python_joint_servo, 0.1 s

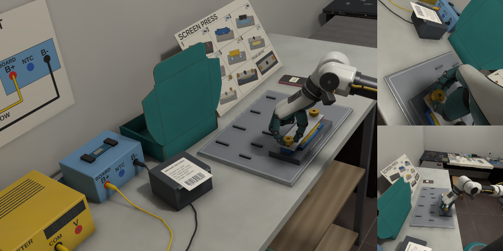R joints 5 29 100 37 -67 -13, 467 -346 70, 0 0 -100, 95 30 0, 19, tips 14 32 123, 25 66 124, 6 67 125, -9 40 60, -21 39 54. Torso joints 444. Base. Camera 167 634 771, 45 -72 -53, -88 -46 -12
arm.servo_j([0.080, 0.500, 1.749, 0.654, -1.177, -0.230])
arm.gripper.move(0.019)
arm.move_thumb(0.014, 0.032, 0.123)
arm.move_index(0.025, 0.066, 0.124)
arm.move_middle(0.006, 0.067, 0.125)
arm.move_ring(-0.009, 0.040, 0.060)
arm.move_little(-0.021, 0.039, 0.054)
torso.move(0.444)
base.move(0.000, 0.000, 0.000)

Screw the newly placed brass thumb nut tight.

arm.servo_j([0.067, 0.477, 1.767, 0.575, -1.166, -0.148])
arm.gripper.move(0.004)
arm.move_thumb(0.018, 0.055, 0.115)
arm.move_index(0.022, 0.054, 0.121)
arm.move_middle(0.005, 0.053, 0.120)
arm.move_ring(-0.009, 0.041, 0.057)
arm.move_little(-0.021, 0.040, 0.052)
